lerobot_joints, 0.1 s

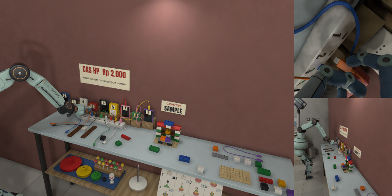R joints 51 53 90 123 41 -154, 531 -491 60, 84 -23 -50, 52 3 86, 24, tips 0 27 99, 15 6 131, -15 6 131. Torso joints 282. Base. Camera -866 -1158 829, 91 13 -39, 15 -99 4
{"j1.pos": 50.7, "j2.pos": 53.0, "j3.pos": 89.8, "j4.pos": 123.2, "j5.pos": 41.1, "j6.pos": -154.2, "grip.pos": 17, "thumb_x.pos": 0.0, "thumb_y.pos": 27.0, "thumb_z.pos": 98.6, "index_x.pos": 15.3, "index_y.pos": 6.2, "index_z.pos": 131.0, "middle_x.pos": -15.4, "middle_y.pos": 6.1, "middle_z.pos": 130.9, "t1.pos": 281.6, "forward.pos": 0.0, "left.pos": 0.0, "turn_left.pos": 0.0}

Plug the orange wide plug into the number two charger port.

{"j1.pos": 50.7, "j2.pos": 53.0, "j3.pos": 89.8, "j4.pos": 123.2, "j5.pos": 41.1, "j6.pos": -154.2, "grip.pos": 6, "thumb_x.pos": 0.0, "thumb_y.pos": 27.0, "thumb_z.pos": 98.7, "index_x.pos": 7.3, "index_y.pos": 5.8, "index_z.pos": 126.4, "middle_x.pos": -7.4, "middle_y.pos": 5.4, "middle_z.pos": 126.4, "t1.pos": 281.6, "forward.pos": -0.1, "left.pos": -0.1, "turn_left.pos": 0.0}
